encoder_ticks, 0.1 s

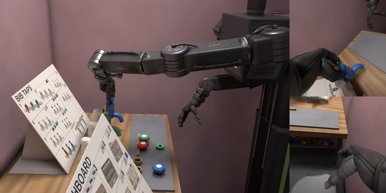R joints -54 2 10 136 24 -55 30, 207 -199 -25, -3 54 -84, 84 -44 -31, 81, tips 13 -10 103, 18 89 104, 3 90 105, -11 90 102, -24 88 86. L joints 77 -8 -79 26 110 -73 -77, 585 -90 143, 0 0 -100, 24 97 0, 24, tips 14 -20 104, 20 -56 105, 5 -56 105, -8 -34 48, -18 -34 43. Torso joints 760. Camera 574 1099 570, -11 -94 -33, -99 10 3
1435,2074,2160,3590,2321,1426,2392,81,13,-10,103,18,89,104,3,90,105,-11,90,102,-24,88,86,2926,1959,1146,2349,3295,1214,1167,24,14,-20,104,20,-56,105,5,-56,105,-8,-34,48,-18,-34,43,760

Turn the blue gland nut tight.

1434,2074,2160,3594,2321,1424,2393,81,13,-10,103,18,89,104,3,90,105,-11,90,102,-24,88,86,2940,2020,1069,2472,3333,1299,1290,26,15,-19,105,20,-58,105,5,-57,105,-8,-34,48,-18,-34,43,759
